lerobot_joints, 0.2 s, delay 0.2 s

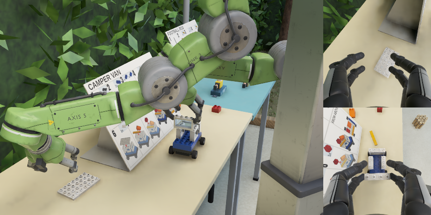R joints -65 -7 48 57 97 136 -38, 352 90 153, 37 -38 -85, -72 -70 0, 43, tips 18 -29 147, 18 29 147, -18 36 147, -18 -36 147. L joints 75 -15 56 41 75 -113 21, 322 500 95, 56 -31 -77, -48 -88 1, 60, tips 18 38 147, 18 -38 147, -18 -38 147, -18 38 147. Torso joints 830. Base. Camera -550 600 629, 83 -39 -40, -42 -91 0
{"right_j1.pos": -64.9, "right_j2.pos": -7.4, "right_j3.pos": 47.6, "right_j4.pos": 57.0, "right_j5.pos": 97.4, "right_j6.pos": 136.4, "right_j7.pos": -37.5, "right_grip.pos": 34, "right_thumb_x.pos": 18.4, "right_thumb_y.pos": -29.5, "right_thumb_z.pos": 146.7, "right_index_x.pos": 18.4, "right_index_y.pos": 29.5, "right_index_z.pos": 146.7, "right_middle_x.pos": -18.4, "right_middle_y.pos": 36.4, "right_middle_z.pos": 147.4, "right_ring_x.pos": -18.4, "right_ring_y.pos": -36.4, "right_ring_z.pos": 147.3, "left_j1.pos": 75.0, "left_j2.pos": -14.9, "left_j3.pos": 55.9, "left_j4.pos": 40.8, "left_j5.pos": 75.0, "left_j6.pos": -112.6, "left_j7.pos": 21.4, "left_grip.pos": 47, "left_thumb_x.pos": 18.4, "left_thumb_y.pos": 38.0, "left_thumb_z.pos": 146.7, "left_index_x.pos": 18.4, "left_index_y.pos": -37.7, "left_index_z.pos": 146.8, "left_middle_x.pos": -18.4, "left_middle_y.pos": -37.8, "left_middle_z.pos": 146.6, "left_ring_x.pos": -18.4, "left_ring_y.pos": 37.6, "left_ring_z.pos": 146.5, "t1.pos": 829.6, "forward.pos": 0.0, "left.pos": 0.0, "turn_left.pos": 0.0}

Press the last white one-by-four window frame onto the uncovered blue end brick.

{"right_j1.pos": -64.6, "right_j2.pos": -6.5, "right_j3.pos": 46.3, "right_j4.pos": 56.6, "right_j5.pos": 98.1, "right_j6.pos": 135.8, "right_j7.pos": -35.9, "right_grip.pos": 35, "right_thumb_x.pos": 18.4, "right_thumb_y.pos": -29.9, "right_thumb_z.pos": 146.8, "right_index_x.pos": 18.4, "right_index_y.pos": 29.8, "right_index_z.pos": 146.8, "right_middle_x.pos": -18.4, "right_middle_y.pos": -6.1, "right_middle_z.pos": 131.9, "right_ring_x.pos": -18.4, "right_ring_y.pos": 6.0, "right_ring_z.pos": 131.8, "left_j1.pos": 75.0, "left_j2.pos": -14.9, "left_j3.pos": 55.9, "left_j4.pos": 40.7, "left_j5.pos": 75.0, "left_j6.pos": -112.6, "left_j7.pos": 21.4, "left_grip.pos": 48, "left_thumb_x.pos": 18.4, "left_thumb_y.pos": 38.3, "left_thumb_z.pos": 146.7, "left_index_x.pos": 18.4, "left_index_y.pos": -38.5, "left_index_z.pos": 146.7, "left_middle_x.pos": -18.4, "left_middle_y.pos": -37.3, "left_middle_z.pos": 146.5, "left_ring_x.pos": -18.4, "left_ring_y.pos": 37.1, "left_ring_z.pos": 146.7, "t1.pos": 829.7, "forward.pos": -0.1, "left.pos": 0.0, "turn_left.pos": 0.0}
